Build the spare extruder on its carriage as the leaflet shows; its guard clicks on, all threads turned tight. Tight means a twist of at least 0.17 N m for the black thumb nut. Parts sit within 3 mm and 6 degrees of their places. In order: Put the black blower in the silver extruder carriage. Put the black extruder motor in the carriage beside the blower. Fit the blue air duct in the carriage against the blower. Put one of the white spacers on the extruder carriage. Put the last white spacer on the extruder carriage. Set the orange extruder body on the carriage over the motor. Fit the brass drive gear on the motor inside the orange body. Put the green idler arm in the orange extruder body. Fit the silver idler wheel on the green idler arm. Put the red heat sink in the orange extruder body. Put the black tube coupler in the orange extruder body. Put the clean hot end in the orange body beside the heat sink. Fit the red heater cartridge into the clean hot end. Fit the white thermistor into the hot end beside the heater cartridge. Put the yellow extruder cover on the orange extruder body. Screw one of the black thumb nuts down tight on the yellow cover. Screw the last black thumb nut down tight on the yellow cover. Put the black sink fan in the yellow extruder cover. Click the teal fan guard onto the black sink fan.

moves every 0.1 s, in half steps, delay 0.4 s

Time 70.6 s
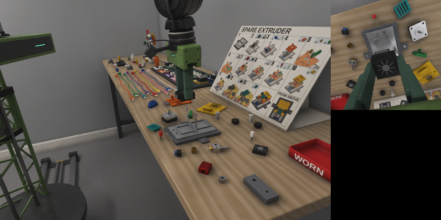C523 R509555392503600505466496594039e471382400

hold
R500498500e491502502
Re487502503
Re485506504
R500498500501498502500e484506505
Re482506504
R500498500500500500500e481506505
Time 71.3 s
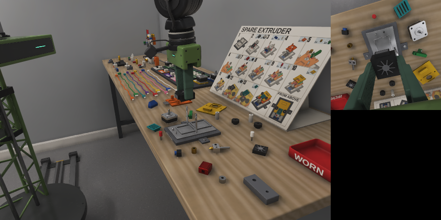C523 R509555392503600505466496594039e470383400

Re479506506
R500500500e478510507
Re476510509
Re475510507
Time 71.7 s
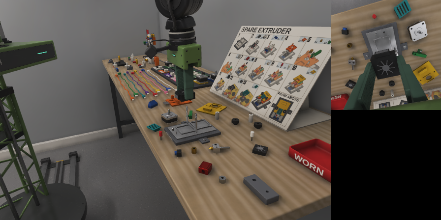C523 R509555392502600506465496594039e467384401

Re475512507
Re473512508
Re473514508
Re473514508
